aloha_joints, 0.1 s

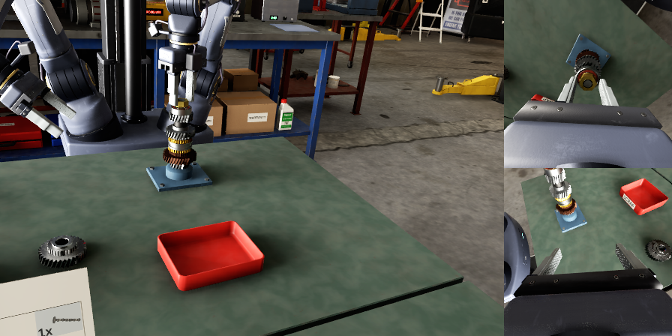R joints 9 11 -19 99 37 73 67, 442 -263 971, 26 72 -64, 94 -34 0, 105. L joints -35 32 1 74 -16 86 65, 452 5 1014, 0 0 -100, -44 90 -1, 43. Torso joints 402. Base. Camera 1486 -346 1362, -79 43 -43, 43 90 10
[-0.618, 0.561, 0.012, 1.286, -0.287, 1.502, 1.130, 0.39, 0.155, 0.195, -0.335, 1.726, 0.653, 1.277, 1.171, 0.95, 0.402, 0.000, 0.000, 0.000]

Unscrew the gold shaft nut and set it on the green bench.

[-0.558, 0.570, 0.112, 1.279, -0.337, 1.523, 0.651, 0.39, 0.155, 0.195, -0.335, 1.726, 0.653, 1.277, 1.171, 0.95, 0.402, 0.000, 0.000, 0.000]
